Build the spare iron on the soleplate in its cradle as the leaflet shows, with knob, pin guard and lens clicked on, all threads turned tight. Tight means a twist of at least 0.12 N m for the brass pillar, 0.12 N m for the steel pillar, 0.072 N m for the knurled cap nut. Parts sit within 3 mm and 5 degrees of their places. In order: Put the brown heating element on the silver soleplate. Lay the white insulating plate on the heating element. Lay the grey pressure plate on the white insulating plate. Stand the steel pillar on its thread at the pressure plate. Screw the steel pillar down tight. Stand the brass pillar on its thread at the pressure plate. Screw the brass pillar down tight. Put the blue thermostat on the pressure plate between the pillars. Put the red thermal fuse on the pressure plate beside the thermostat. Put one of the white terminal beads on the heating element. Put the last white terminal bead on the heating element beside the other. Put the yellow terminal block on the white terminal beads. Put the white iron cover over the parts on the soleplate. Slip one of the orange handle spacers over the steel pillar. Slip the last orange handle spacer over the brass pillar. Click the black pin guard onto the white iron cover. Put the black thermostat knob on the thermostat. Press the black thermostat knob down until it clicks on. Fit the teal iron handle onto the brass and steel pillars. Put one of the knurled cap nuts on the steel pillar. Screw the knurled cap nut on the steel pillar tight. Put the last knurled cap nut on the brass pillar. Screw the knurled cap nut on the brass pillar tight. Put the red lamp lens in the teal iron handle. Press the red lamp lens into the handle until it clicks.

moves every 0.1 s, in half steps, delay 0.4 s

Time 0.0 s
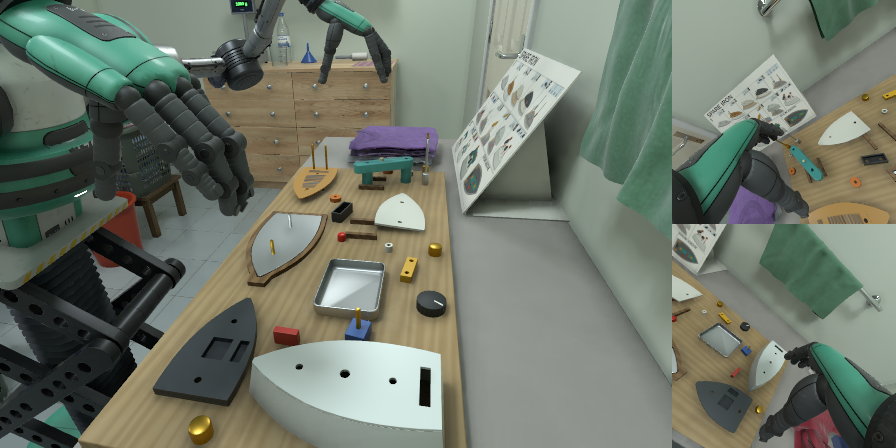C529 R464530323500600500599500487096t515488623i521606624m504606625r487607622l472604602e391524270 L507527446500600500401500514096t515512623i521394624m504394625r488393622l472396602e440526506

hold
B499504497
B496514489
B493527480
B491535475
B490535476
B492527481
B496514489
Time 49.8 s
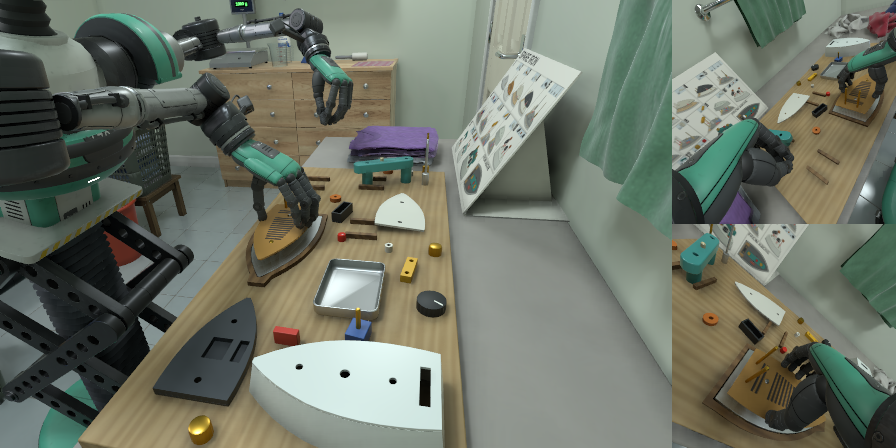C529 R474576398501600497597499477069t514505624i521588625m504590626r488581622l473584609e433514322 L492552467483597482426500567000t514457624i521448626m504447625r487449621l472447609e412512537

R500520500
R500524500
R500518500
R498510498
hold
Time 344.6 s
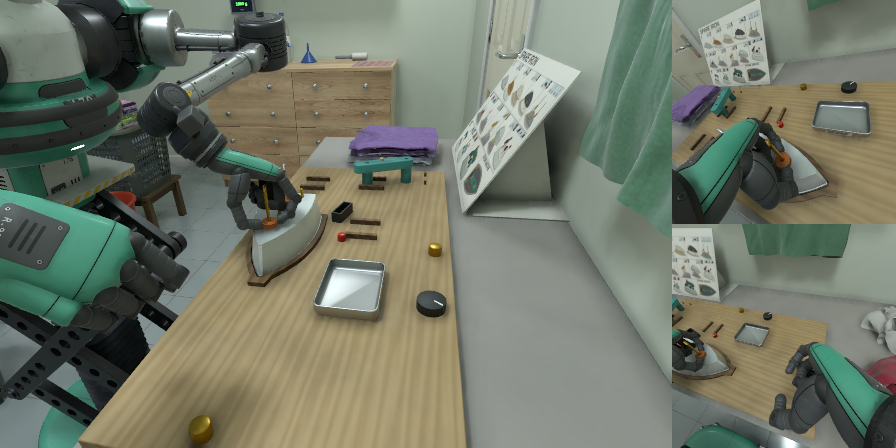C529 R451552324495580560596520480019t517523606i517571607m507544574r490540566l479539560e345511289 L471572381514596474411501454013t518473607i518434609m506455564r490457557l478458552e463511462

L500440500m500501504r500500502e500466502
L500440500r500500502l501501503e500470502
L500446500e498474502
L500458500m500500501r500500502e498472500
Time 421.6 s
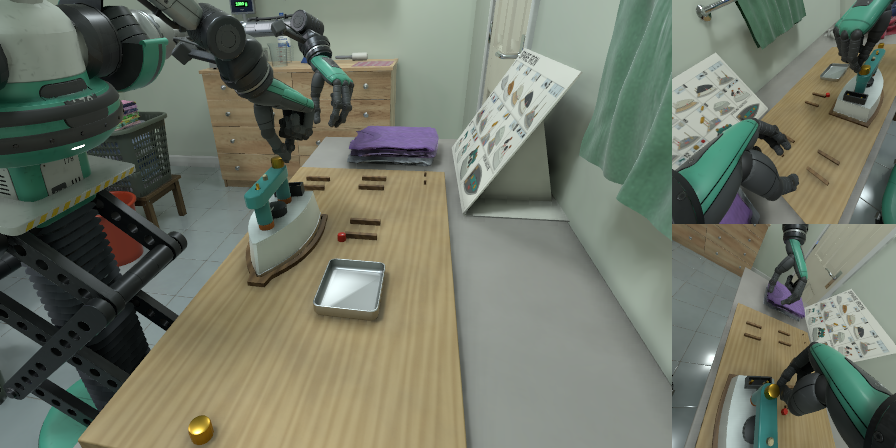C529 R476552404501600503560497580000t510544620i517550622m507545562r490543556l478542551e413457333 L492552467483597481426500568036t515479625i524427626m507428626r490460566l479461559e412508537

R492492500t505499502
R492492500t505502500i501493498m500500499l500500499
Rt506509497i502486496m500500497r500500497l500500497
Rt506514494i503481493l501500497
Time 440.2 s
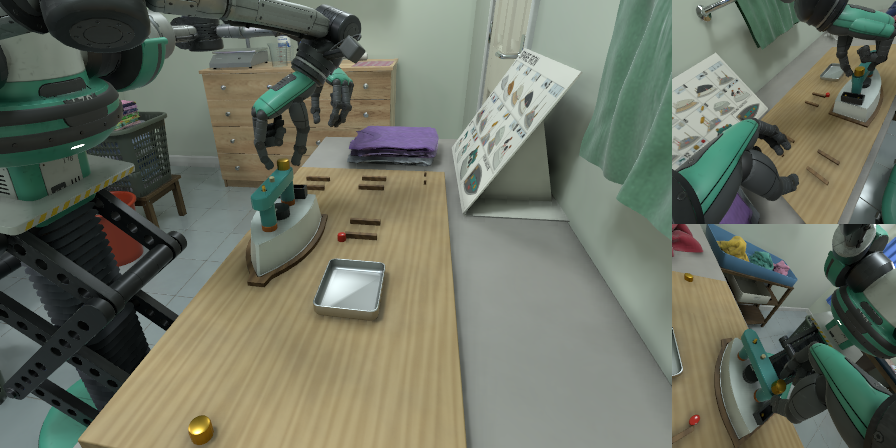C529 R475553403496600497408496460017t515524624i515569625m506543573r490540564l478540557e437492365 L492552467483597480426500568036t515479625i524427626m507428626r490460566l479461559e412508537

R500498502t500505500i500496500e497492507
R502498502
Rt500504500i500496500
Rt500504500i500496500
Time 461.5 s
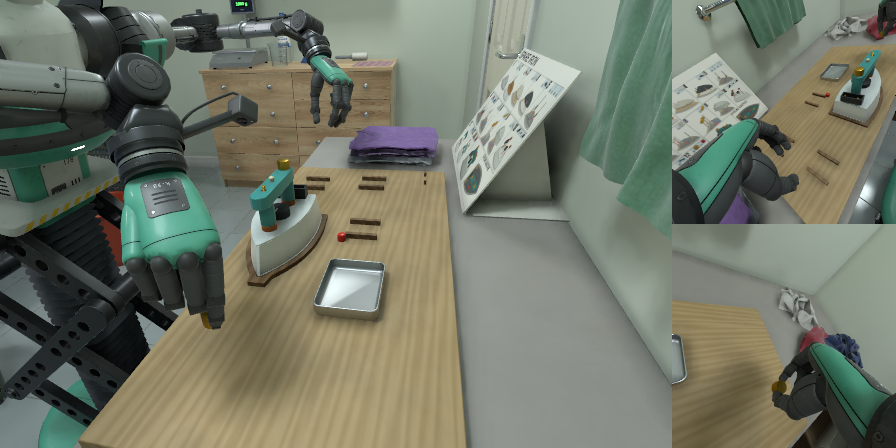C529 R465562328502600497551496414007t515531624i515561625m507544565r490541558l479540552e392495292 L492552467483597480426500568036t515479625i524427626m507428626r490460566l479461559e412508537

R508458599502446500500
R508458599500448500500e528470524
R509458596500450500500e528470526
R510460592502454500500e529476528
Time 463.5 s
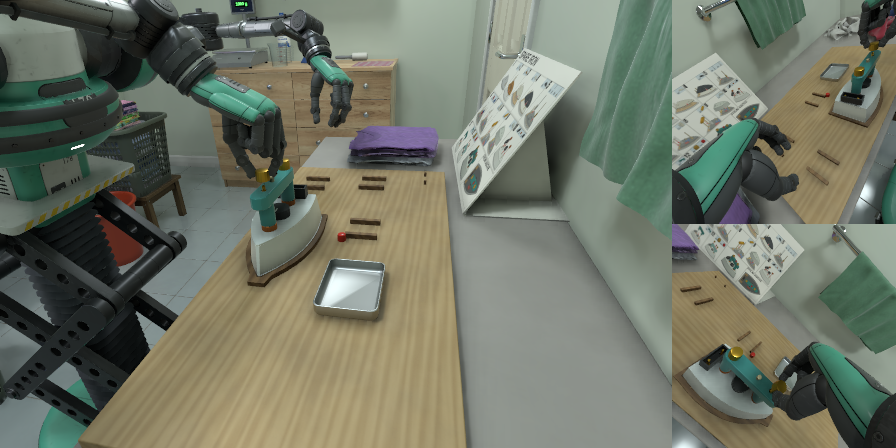C529 R470549382503600499600497497007t515531624i515561625m507545562r490542556l478541551e410484305 L492552467483597480426500568036t515479625i524427626m507428626r490460566l479461559e412508537

R500504498
R500506500
R498506500
R498504500
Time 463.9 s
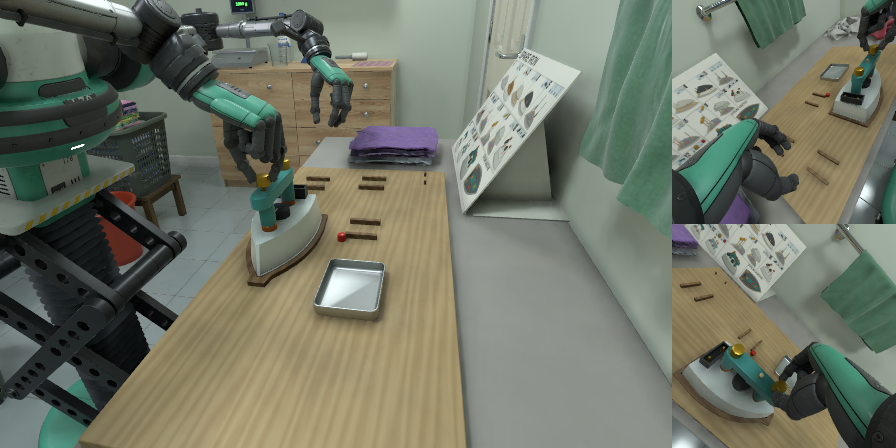C529 R470551382503600497600497497007t515531624i515561625m507545562r490542556l478541551e411484306 L492552467483597480426500568036t515479625i524427626m507428626r490460566l479461559e412508537

R500502500
hold
hold
R500502500500526500500
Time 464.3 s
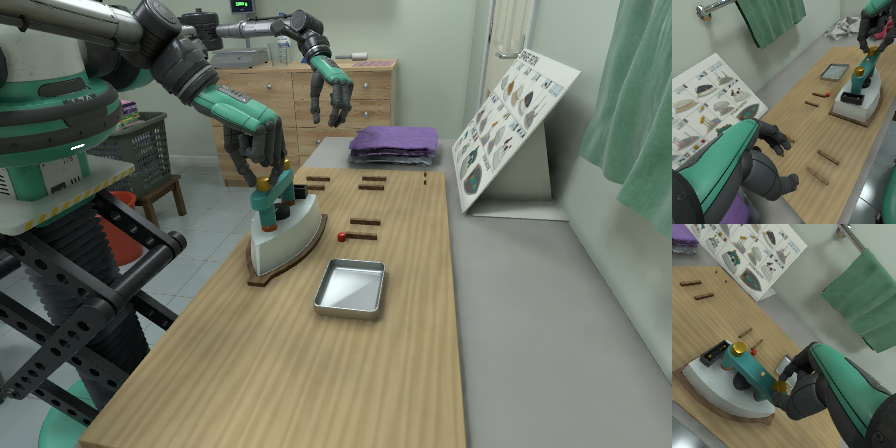C529 R470552382503600497600497497007t515531624i515561625m507545562r490542556l478541551e411485306 L492552467483597480426500568036t515479625i524427626m507428626r490460566l479461559e412508537

R500502498500556500500
R502504498500586500500e558488565
R502504498500606500500
R502504498498616502500e563486599
R500504498498618502500e544458607
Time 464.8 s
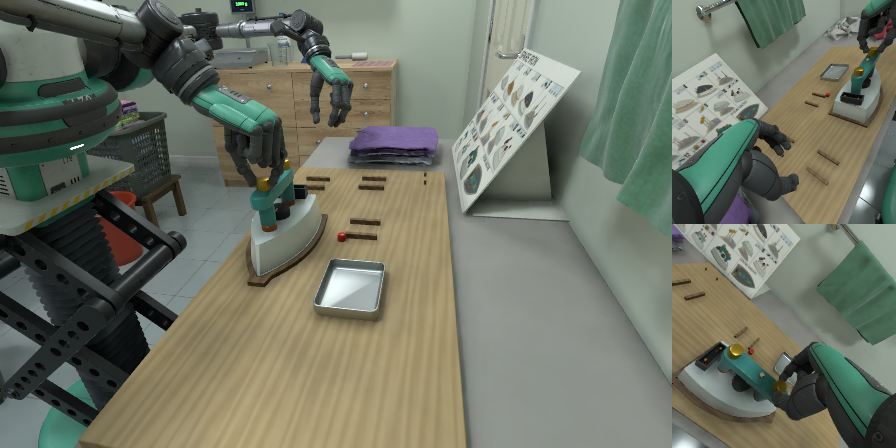C529 R470552382503600497599497484007t515532624i515561625m507545562r490542556l478541551e413485307 L492552467483597481426500568036t515479625i524427626m507428626r490460566l479461559e412508537

R500502498498618500500e530454606
R500502498498618500500e527486584
R499502496498618500500
R499502496498618502500
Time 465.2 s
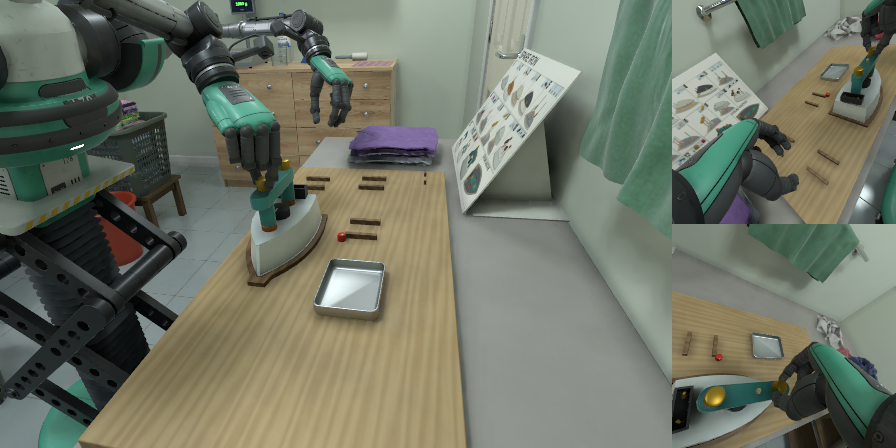C529 R470553381500600497560498420007t516531623i516561625m507545562r490542556l478541551e425482324 L492552467483597480426500568036t515479625i524427626m507428626r490460566l479461559e412508537

R499502496498618502500
R499502496500618502500e513532505
R497502497500618500500
R497502497500618500500
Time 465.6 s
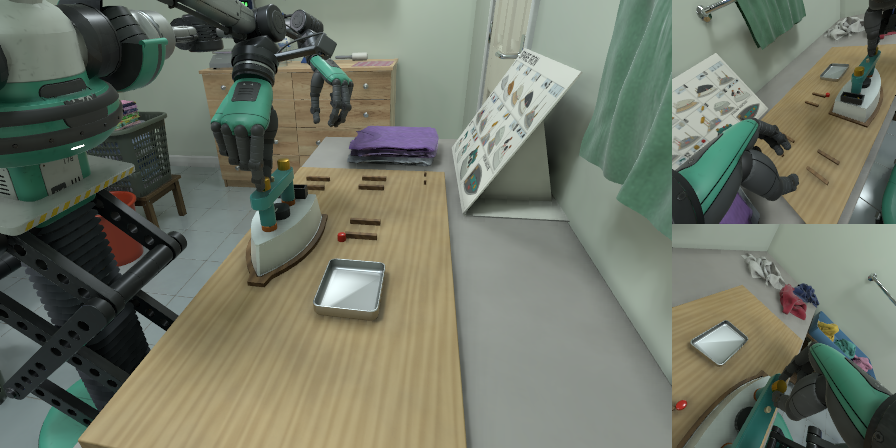C529 R470552381498600497477496403007t516531624i516560625m507545562r490542556l478541551e431479341 L492552467483597480426501568036t515479625i524427626m507428626r490460566l479461559e412508537

R497502497500618502500
R497502497500618502500e480506439
R497500497500618500500
R498500498500618500500
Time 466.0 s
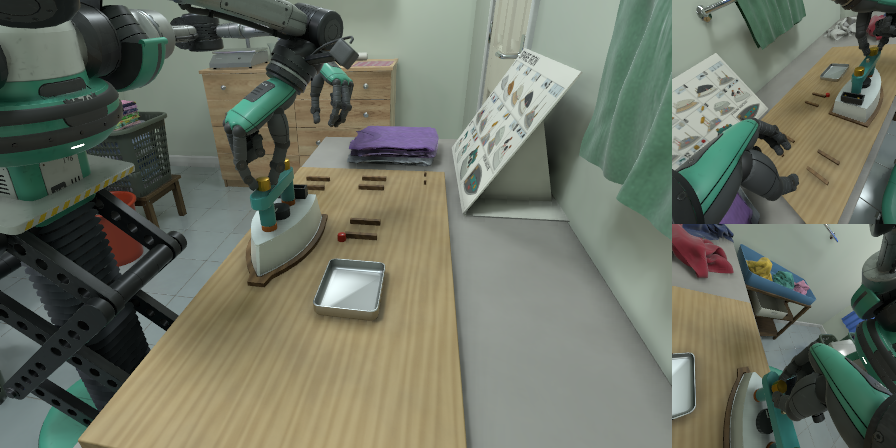C529 R470552381496600499411496454007t515531624i516560625m507545562r490542556l478541551e434485343 L492552467483597480426500568036t515479625i524427626m507428626r490460566l479461559e412508537

R498500498500618502500
R498500498502618502500
R498500500502618500500
R498500500500618500500t505517495r500501499l500501500
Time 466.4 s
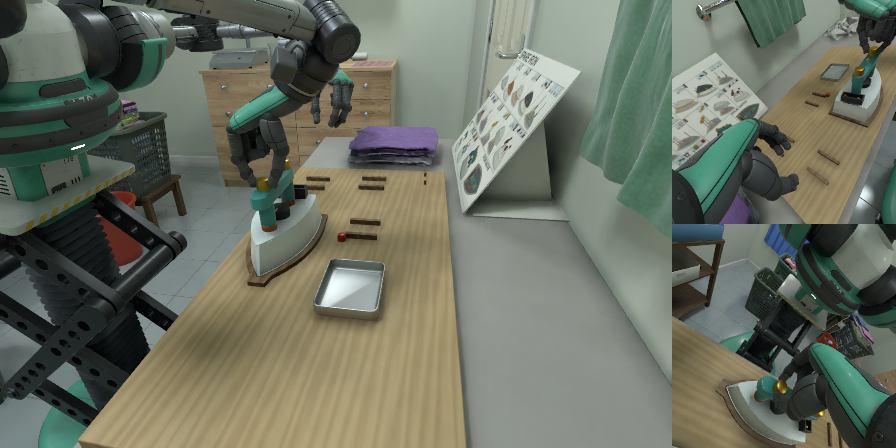C529 R470553381498600502408497538007t514531623i516560625m507545562r490542556l478541551e430487331 L492552467483596480426500568036t515479625i524427626m507428626r490460566l479461559e412508537

R498500500500618500500
R498500502502614498500
R497498503503590497500
R497496503502564500500
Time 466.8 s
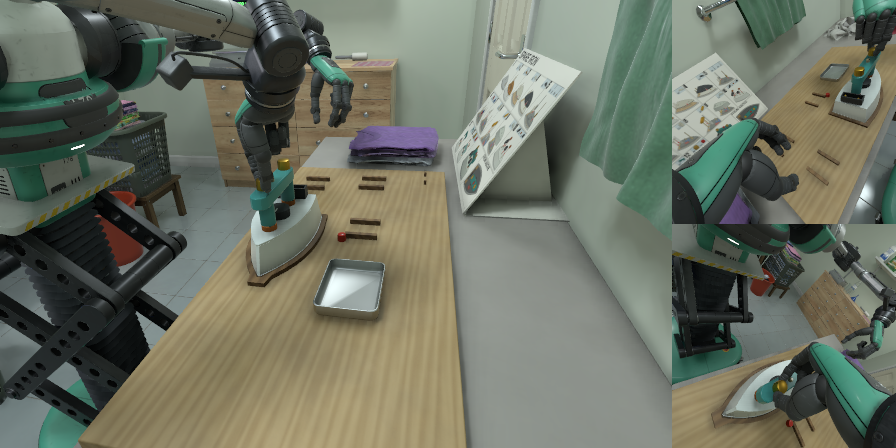C529 R469553382499600503459497591007t514531623i516560625m507545562r490542556l478541551e418484313 L492552467483596480426500568036t515479625i524427626m507428626r490460566l479461559e412508537

R499496504500552500500
R501494504500550500500e483430551
R501492504502542500500e487456536
R501492504502522500500e493480516
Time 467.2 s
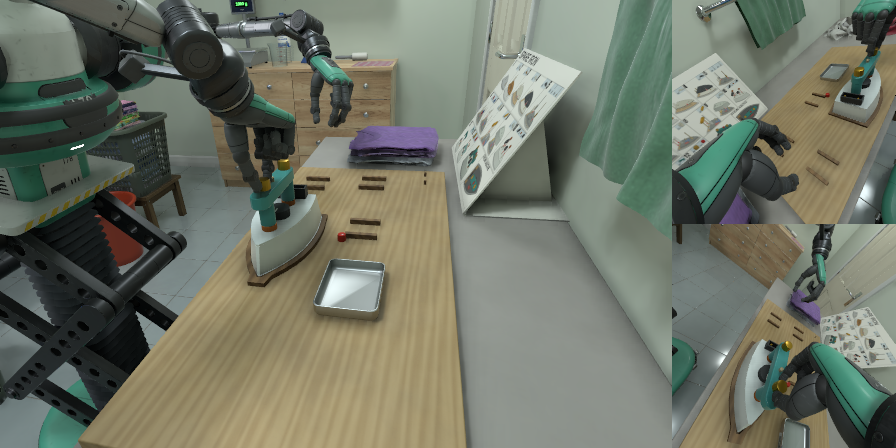C529 R469553382502600502540497591007t515531624i515561625m507545562r490543556l478542551e404472307 L492552467483597480426500568036t515479625i524427626m507428626r490460566l479461559e412508537

Re497494505
hold
Rt502519494i503485494
Rt501511497i502491497
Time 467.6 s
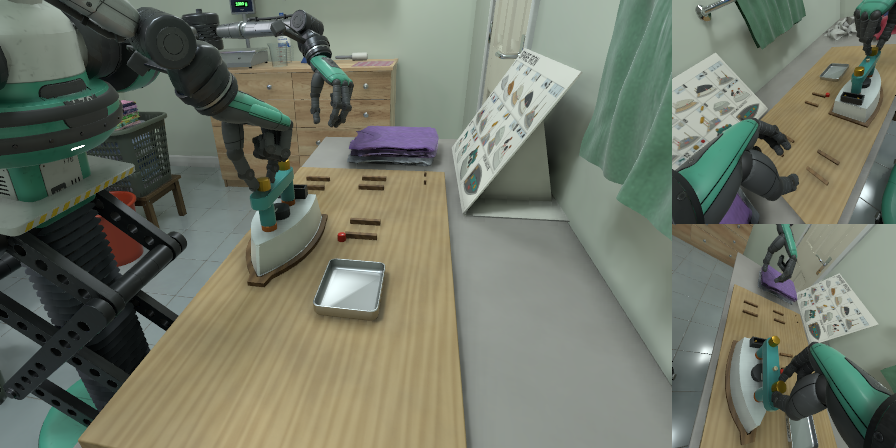C529 R470552382502600501567498574008t516530624i516560625m507545562r490543556l478542551e400459315 L492552467483597480426500568036t515479625i524427626m507428626r490460566l479461559e412508537

Rt500502500i500498500
R498496502500492498500t500499500i499501500
R496502501500468498500t500499500i499501500
R496506499500440498500t501499500i500502500
R499504494500416500500t501498500i500503500
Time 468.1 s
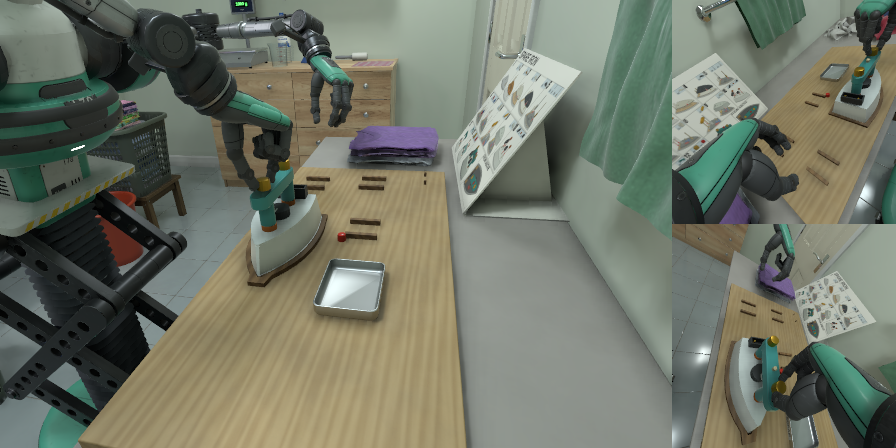C529 R470552382502600501568498573008t516530624i516560625m507545562r490543556l478542551e400459316 L492552467483597481426500568036t515479625i524427626m507428626r490460566l479461559e412508537

R501500494500400500500t501496500i500504500
R499500496502390502500t500498500i500504500m500500501r500500501
R498500500502384502500
R500500500502382500500i500502500m500499504r500499502l500499501
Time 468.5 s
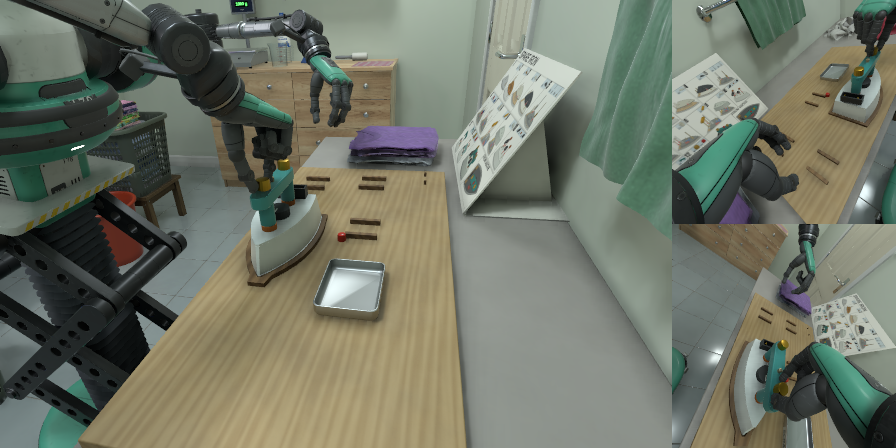C529 R469553382503600501542498591011t516528624i515562625m507545562r490543556l478542551e402471307 L492552467483597480426501568036t515479625i524427626m507428626r490460566l479461559e412508537

R500500500500382500500t499500500i500502500m500499506r500497504l501498505e578520581
R500500500500384500500m499500506r500498506l500499503
R500498500500384500500m499500506r500499504l501498506
R500500500498382498500m500500502r500500503
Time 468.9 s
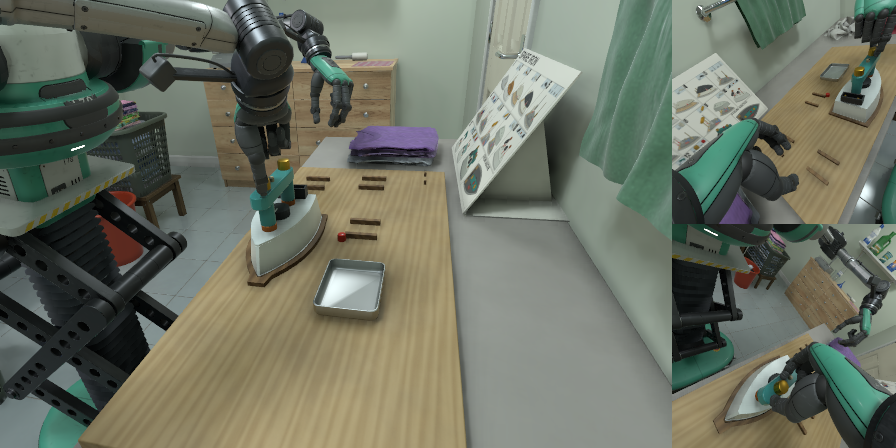C529 R469553381500600504462496592016t516525624i515567625m507545563r490543556l478542551e414489307 L492552467483597481426500568036t515479625i524427626m507428626r490460566l479461559e412508537

R500500502498382498500m500500502r500500502e535492582
R500500502498382498500m500500502r500500502l500500502
R502498502497382497500r500500502e512462563
R502498502499382496500m500500502r500500502e499436551
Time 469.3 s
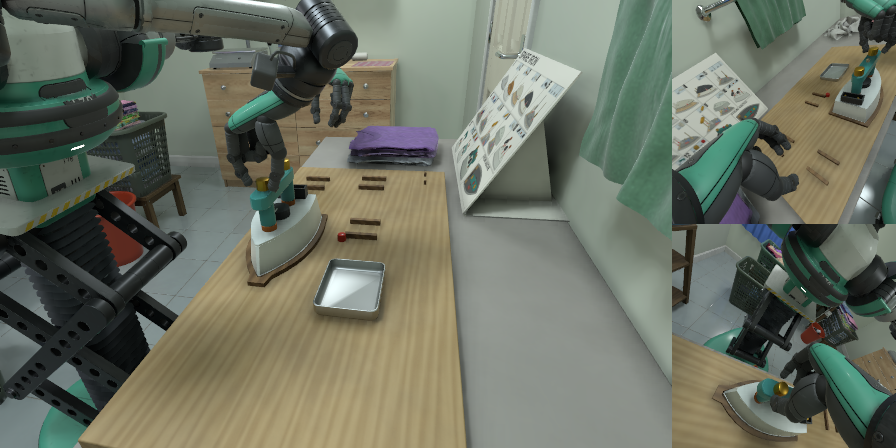C529 R469552381496600504405495531017t515525624i515569625m506544570r490540562l478540556e429493324 L492552467483597481426500568036t515479625i524427626m507428626r490460566l479461559e412508537

R502498500499382496500m500500502r500500502
R500500500499382496500e487458505
R502498502499384496500
R502498500500384498500
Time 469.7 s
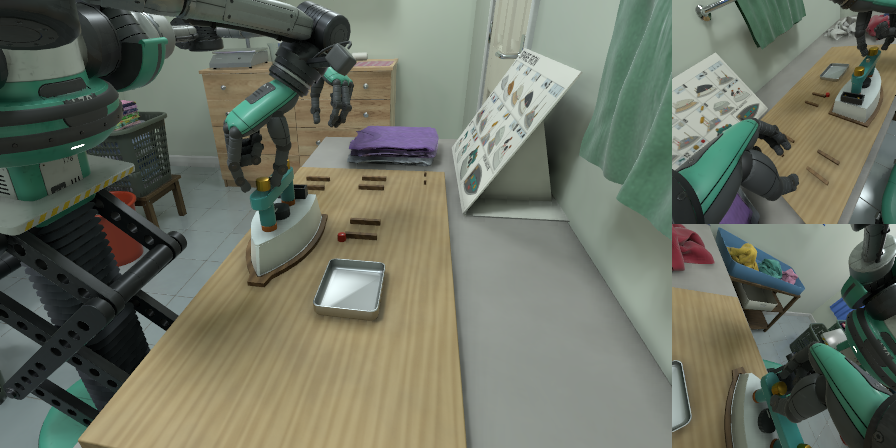C529 R470552381495600501415496447016t515525624i515569625m506544572r490540564l478539559e434490339 L492552467483597481426500568036t515479625i524427626m507428626r490460566l479461559e412508537

R500498500500384498500e470464459
R500496502502384498500
R500498502502384498500
R498498500502384498500
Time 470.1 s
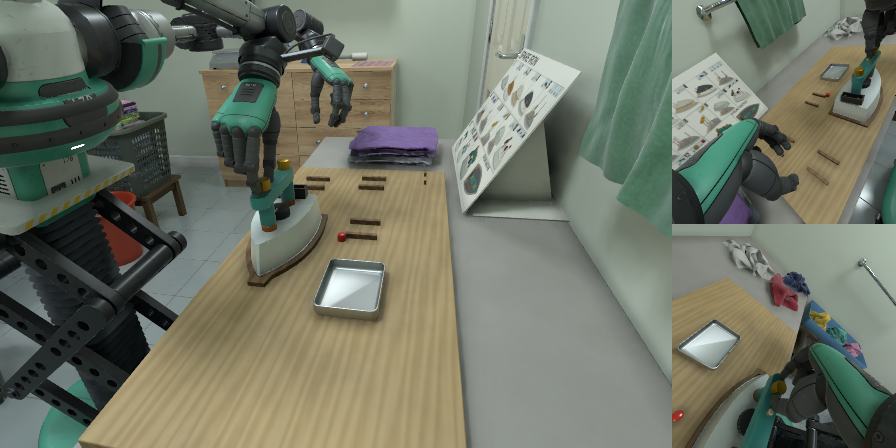C529 R470553381497600498486497401016t515525624i515569625m506544574r490540566l478539559e432480341 L492552467483597480426500568036t515479625i524427626m507428626r490460566l479461559e412508537

R498498500502384498500
R498496502502384498500
R498498502502386498500
R500498500502392498500
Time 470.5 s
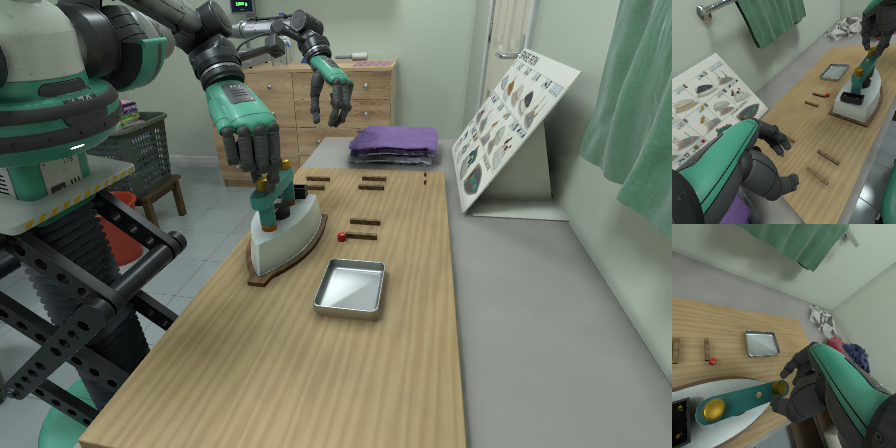C529 R470553381500600497566498425016t515525624i515569625m506544574r490540566l478539559e424474330 L492552467483596480426500568036t515479625i524427626m507428626r490460566l479461559e412508537

R500498500502400498500
R502498500503432497500
hold
hold
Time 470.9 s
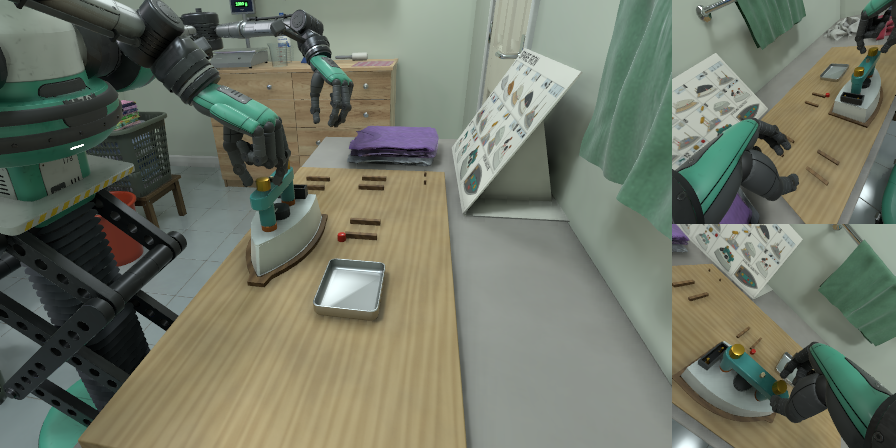C529 R470552382502600499600498501016t515525624i515569625m506544574r490540566l478539559e411477310 L492552467483597480426500568036t515479625i524427626m507428626r490460566l479461559e412508537

hold
R499502496500500502500t500505500i500496500
R499504494
Rt500505500i500496500
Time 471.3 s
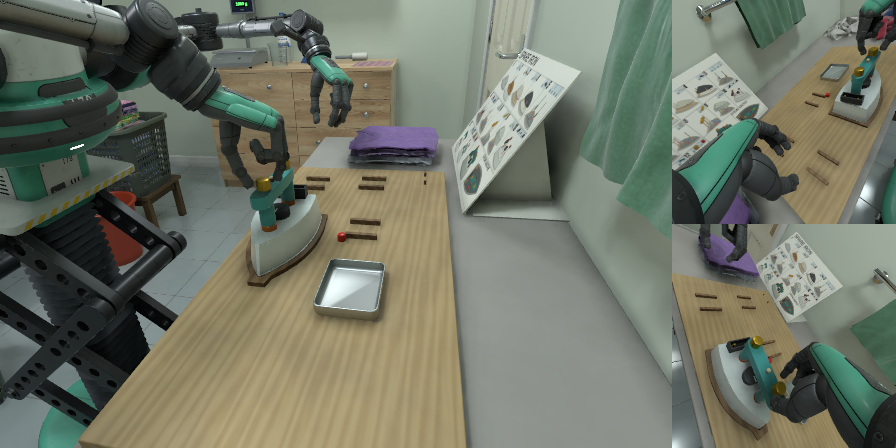C529 R470552382503600501591497540016t515525624i515569625m506544574r490540566l478539559e403482301 L492552467483597480426500568036t515479625i524427626m507428626r490460566l479461559e412508537

Rt500505500i500495500
hold
R500500500500504500500t500499500i500495500
R500500500500526500500t500504499i500496499e512484516
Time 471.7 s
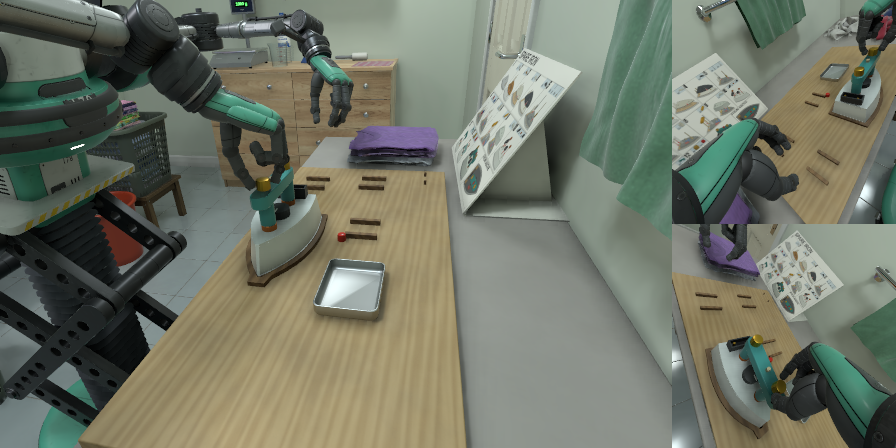C529 R470552382502600501591497540011t515529624i516566625m506544574r490540566l478539559e402482301 L492552467483597480426500568036t515479625i524427626m507428626r490460566l479461559e412508537

R500500500498554502500t501512497i502490497m500500498r500500498l501500499
R500500500498584502500t502519494i503484494m500500497r500500497l501500497
R500500500498606500500t502520493i503483493
R500500500500616500500i502482493m500500497r500500497e576476592
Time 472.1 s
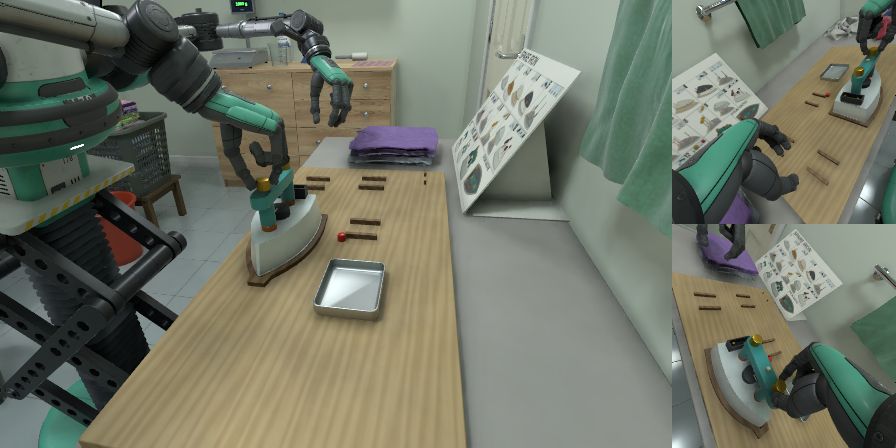C529 R470552382502600501593497537009t515529625i515563626m506544574r490540566l478539559e402482301 L492552467483597480426500568036t515479625i524427626m507428626r490460566l479461559e412508537

R500500500498618500500m500500497r500500497l501501498
R500500498498618500500m500500497l501501498
R500500498498618500500i503483494m500500497r500500497l500500498e555504590
R500500498498616500500m500500497l500500498
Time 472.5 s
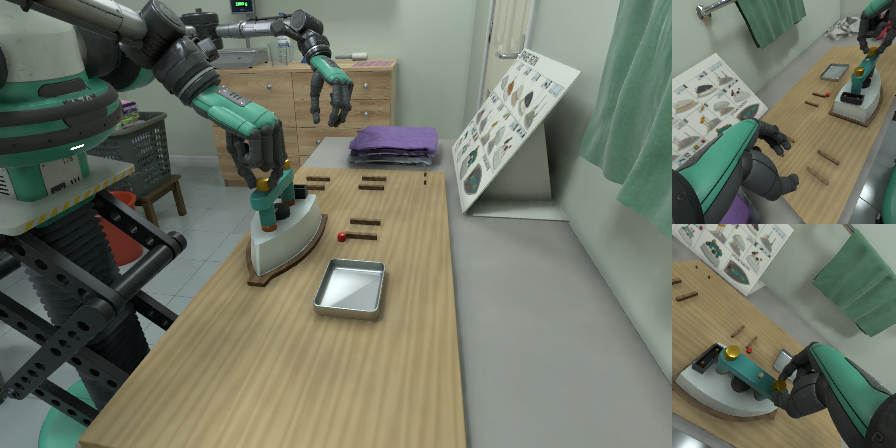C529 R470553381501600499596498473006t515532624i516561625m506544571r490540563l479539557e412477310 L492552467483597481426500568036t515479625i524427626m507428626r490460566l479461559e412508537

R500500498498616502500m500500497r500501497l500500498
R500500498498618502500e528516561
R499500496498618502500m500500497r500501498l500501498
R500500498498618502500e516526527
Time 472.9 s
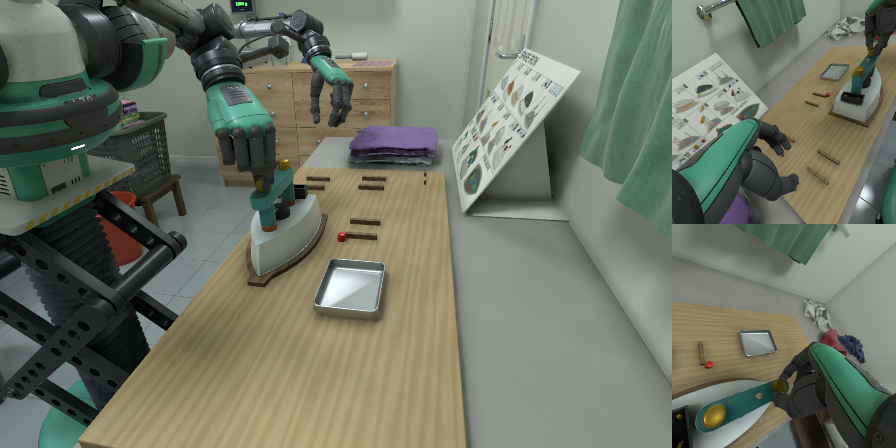C529 R470553381501600497541497409006t515531624i516560625m507544568r490540560l479540554e425476330 L492552467483597480426500568036t515479625i524427626m507428626r490460566l479461559e412508537

R499500496500618502500
R499500496500618502500m500501499r499501499l500501499
R499500496500618502500e499518476
R499500496500618500500
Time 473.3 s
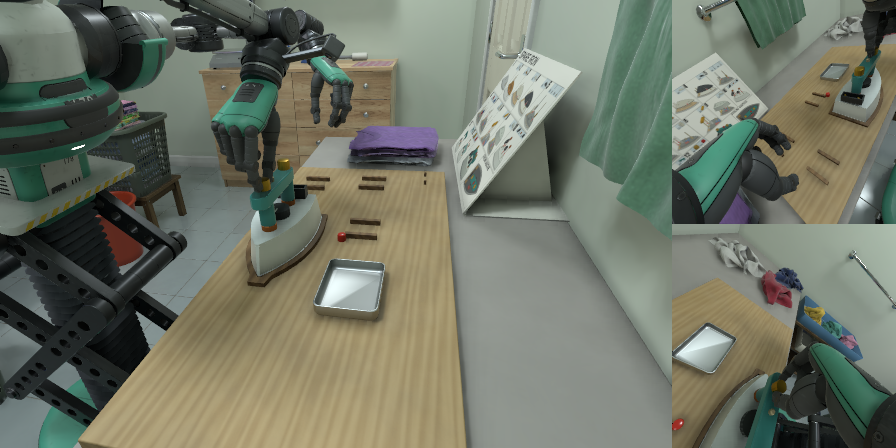C529 R470553381498600496457496410006t515531624i516560625m507544564r490541557l479540552e432480343 L492552467483597480426500568036t515479625i524427626m507428626r490460566l479461559e412508537

R499498496500618500500t504520494i502485495r500502499
R499498496502618500500
R500498498502618500500
R498498498502618500500t506520493i503484494
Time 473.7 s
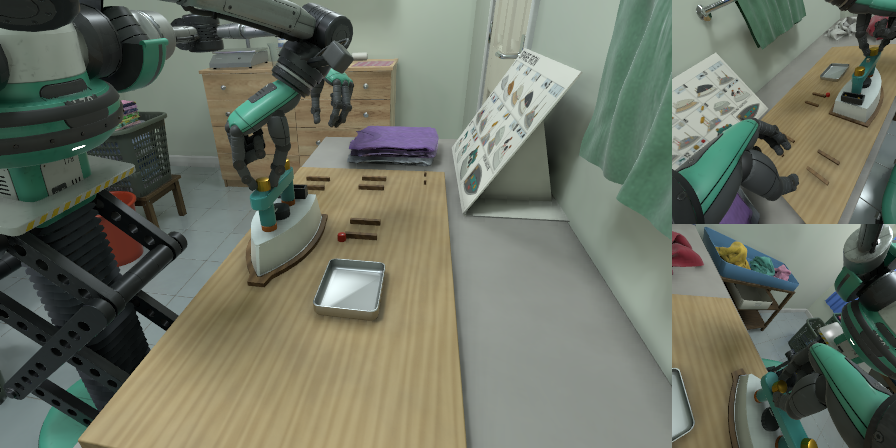C529 R470553381496600498404495474006t513531624i516560625m507545563r490542556l478542551e434486342 L492552467483597480426500568036t515479625i524427626m507428626r490460566l479461559e412508537

R498498498502618500500
R498498498502618500500
R498498498502620500500
R498498500502620498500
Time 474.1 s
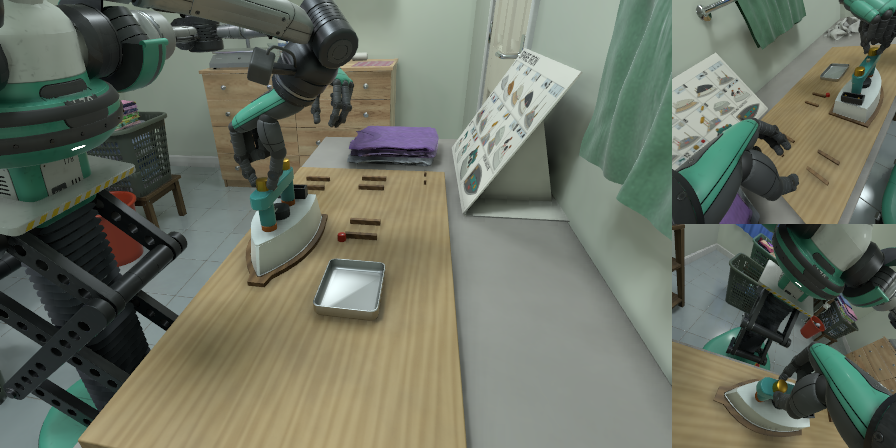C529 R470553381496600500418497557006t513532624i515561625m507545563r490543556l478542551e429486328 L492552467483596480426500568036t515479625i524427626m507428626r490460566l479461559e412508537

R496498501502612498500e425430476
R498496500502586498500
R498494502502560498500
R499494504502548498500
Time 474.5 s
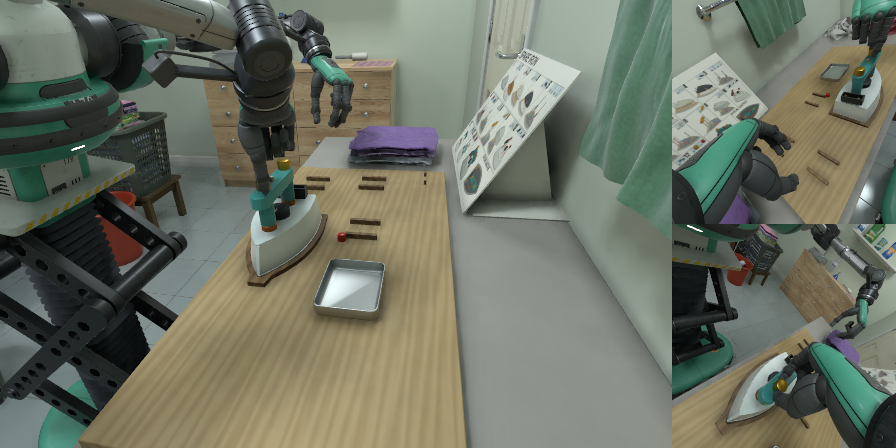C529 R470553381498600502491498600006t514533624i516562625m507545563r490543556l478542551e414482311 L492552467483596480426500568036t515479625i524427626m507428626r490460566l479461559e412508537

R501494504500544498500e482442539
R501492504500544498500e486458530
R501490504500532498500e489478515
R501492504502514498500
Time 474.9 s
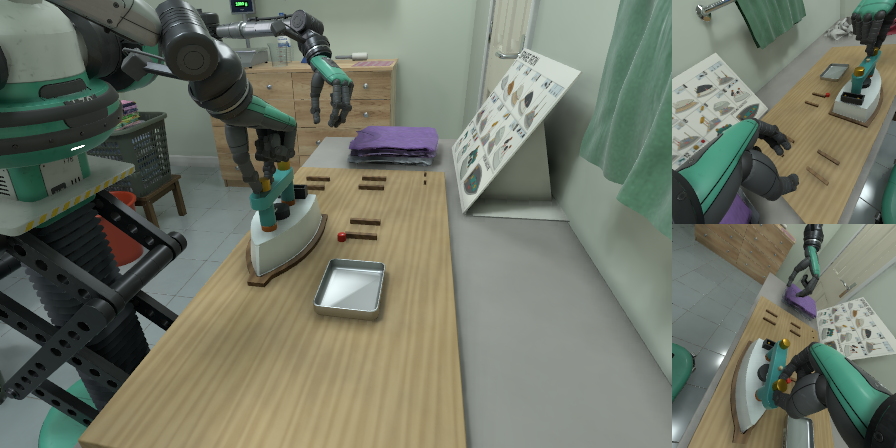C529 R470553381500600502547498588006t515532624i516562625m507545563r490543556l478542551e403468310 L492552467483597480426500568036t515479625i524427626m507428626r490460566l479461559e412508537

hold
hold
Rt504518494
R501490504t502509498i501492498
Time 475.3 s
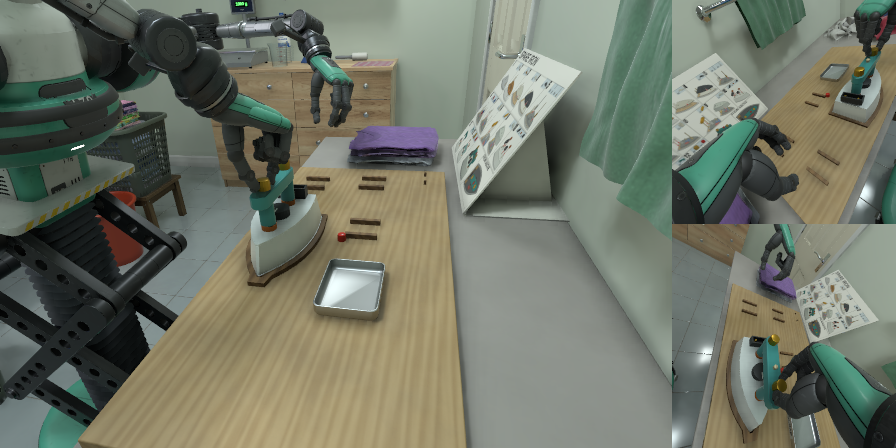C529 R470553381500600502568499573006t515532624i516562625m507545563r490543556l478542551e400460315 L492552467483597481426500568036t515479625i524427626m507428626r490460566l479461559e412508537

R501490504500496498500t500499500i500501500
R498496502500474498500
R498502500502448500500t500499500i500502500
R501504496502422500500t501500499i500502500
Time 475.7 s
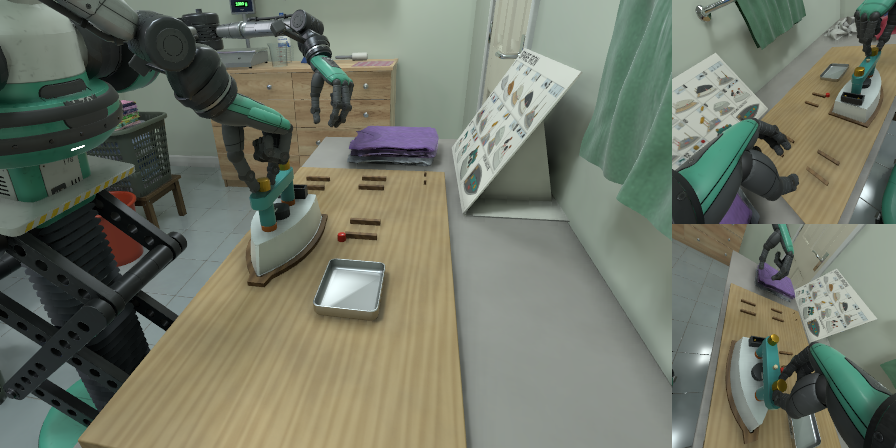C529 R470553381501600502569498573006t515532624i516562625m507545563r490543556l478542551e400459315 L492552467483597481426500568036t515479625i524427626m507428626r490460566l479461559e412508537

R503500495502404500500t501498499i500504500
R502498500502392500500t500495500i500505500m500499505r500499502l500499501
R498498502502386500500i499504500m500498507r500498506l501498505
R498500502500382500500m500498507r500498504l500498504
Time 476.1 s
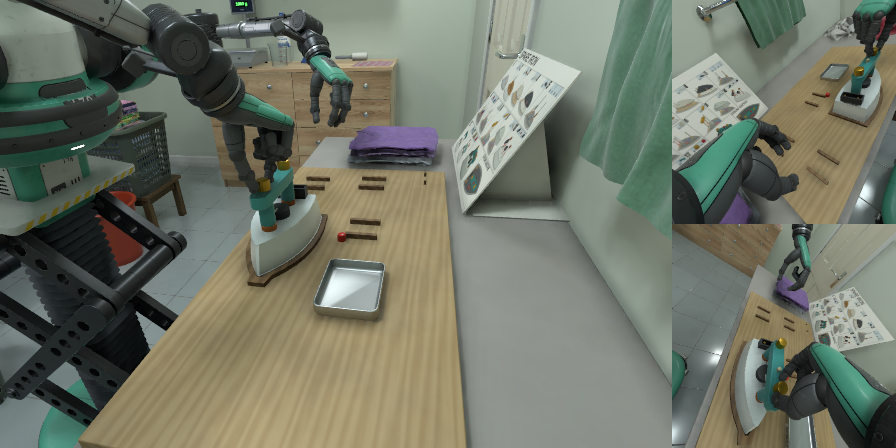C529 R469553382500600502547498588010t515529625i516563625m507545563r490543556l478542551e402470308 L492552467483597480426501568036t515479625i524427626m507428626r490460566l479461559e412508537

R498500502500382502500t500499500m500500506r500498507e580520583
R498502502500382502500m499500505l501498503
R498502502500382500500m500500502r500499505
R498500500500384498500m500500502r500500502
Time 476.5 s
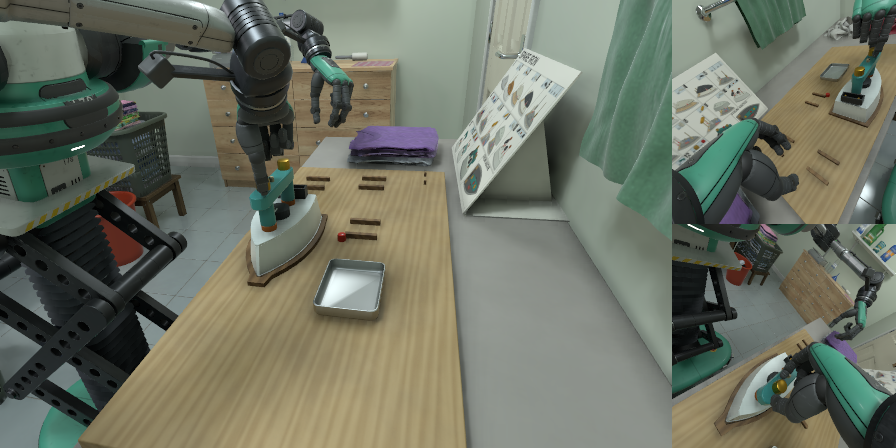C529 R469553381499600503469497595016t515525624i515568625m507543568r490542559l478540554e414488307 L492552467483597481426500568036t515479625i524427626m507428626r490460566l479461559e412508537

R500498500498384498500r500500501l500500501
R500500500498382498500l500501501e527488574
R498500502498382498500e512462565
R498498502497382497500l500501501e502446553
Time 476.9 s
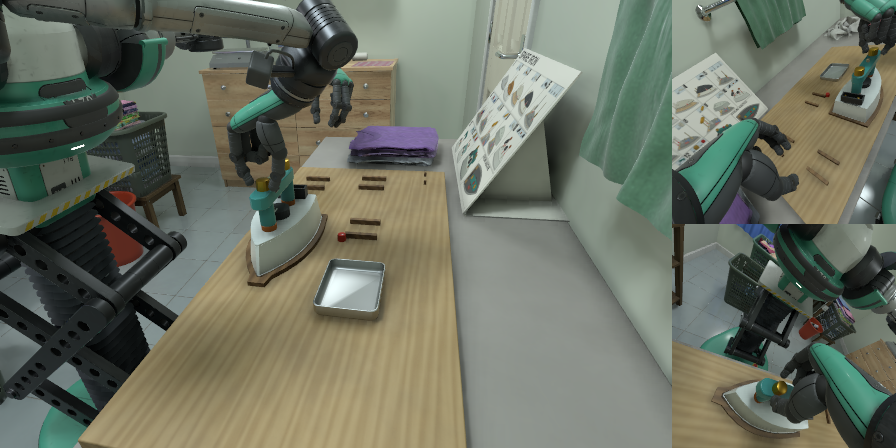C529 R469553382496600502407495537016t515525624i515569625m506543573r490540565l479538557e429493325 L492552467483597481426500568036t515479625i524427626m507428626r490460566l479461559e412508537

R500498500497382497500l500500501e491444533
R500498498500382498500l500500501
R500500498500384498500e482458492
R502498498500384498500
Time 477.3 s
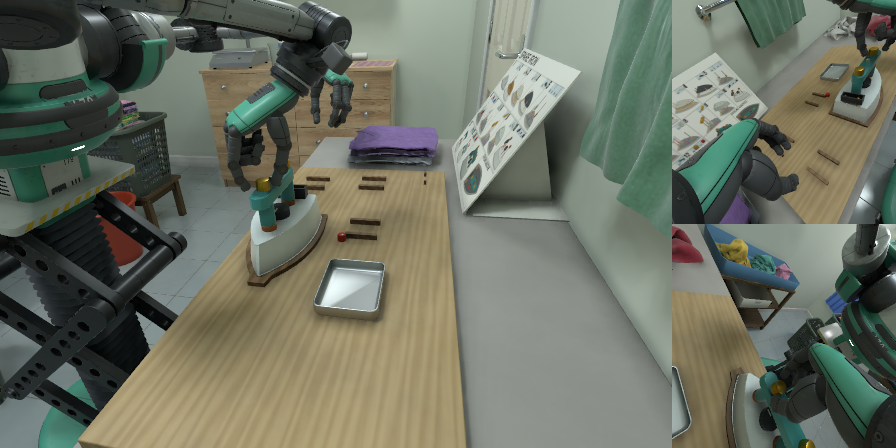C529 R469553381496600500412496453016t515525624i515569625m507543574r490540566l479539558e434490339 L492552467483597481426500568036t515479625i524427626m507428626r490460566l479461559e412508537

R500498498500384498500
R500498500500384498500
R500498500500384498500
R500498500500384500500
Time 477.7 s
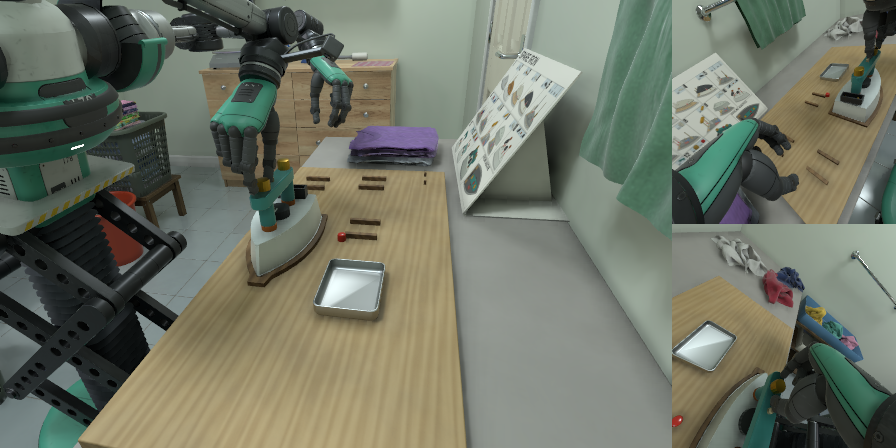C529 R469553381498600497479497402016t515525624i515569625m507543574r490540566l479539559e432480342 L492552467483597480426500568036t515479625i524427626m507428626r490460566l479461559e412508537

R500498500502384500500
R500496500502384498500
R500496502502386498500
R500498502500392500500
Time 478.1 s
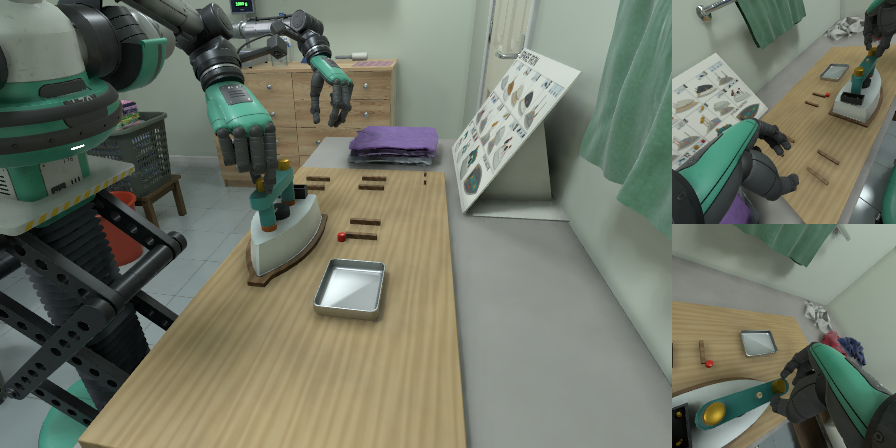C529 R470553381501600497552497415016t515525624i515569625m507543574r490540566l479539559e425474331 L492552467483596480426500568036t515479625i524427626m507428626r490460566l479461559e412508537

R502498500500398500500e438528434
R503498497502420500500
R503498497503460497500
hold
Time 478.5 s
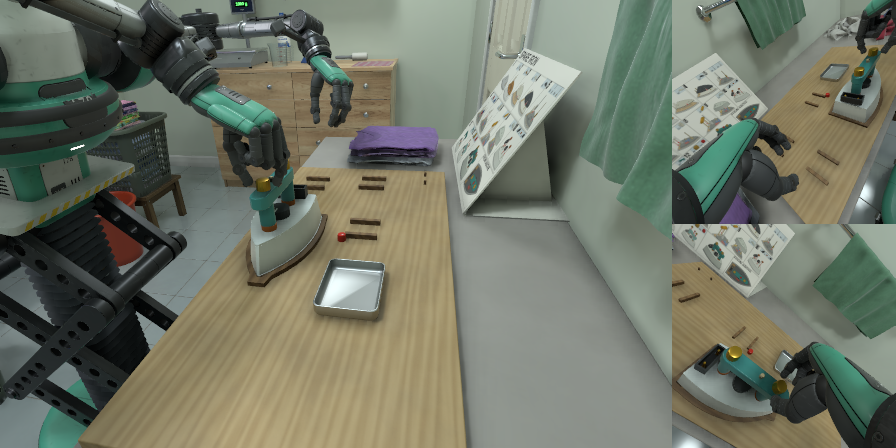C529 R469552382502600499600498495016t515525624i515569625m507543574r490540566l479539559e412476311 L492552467483597480426500568036t515479625i524427626m507428626r490460566l479461559e412508537

R502500500
hold
R500500500500500502500t500504500i500495500
R498502498
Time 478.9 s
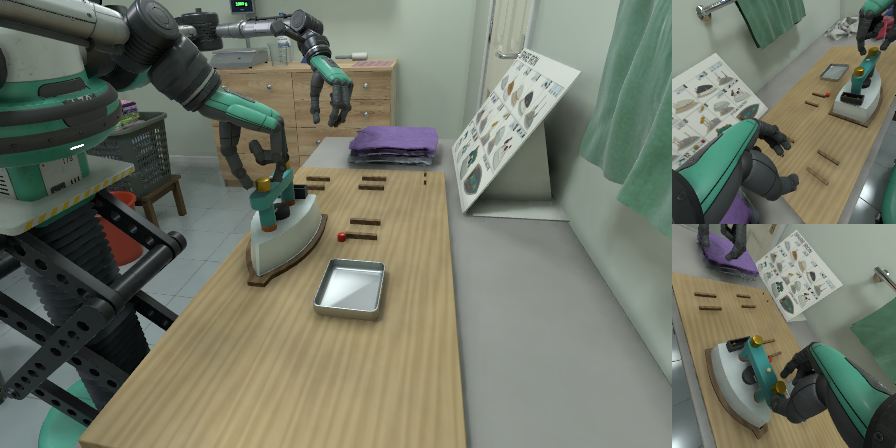C529 R470552382503600501592497540016t515525624i515569625m507543574r490540566l479539559e403481301 L492552467483597480426500568036t515479625i524427626m507428626r490460566l479461559e412508537

Rt500504500i500494500
R500502498t500504500i501494500
Ri501494500
Rt500501500i500498500
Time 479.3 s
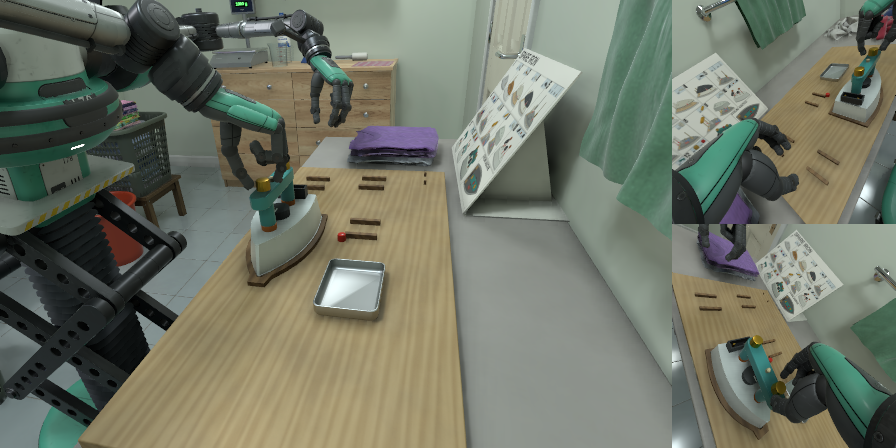C529 R470552382502600501592497540014t515526624i515567626m507543574r490540566l479539559e402481301 L492552467483597480426500568036t515479625i524427626m507428626r490460566l479461559e412508537

R500500500500512500500t500505499i501493498m500500499
R500500500500536500500t501512496i502487495m500500497r500500497l501501498
R500500500498566502500t502518494i503481493e535474537
R500500500498594502500i503482493m500500497r500500497l501501497
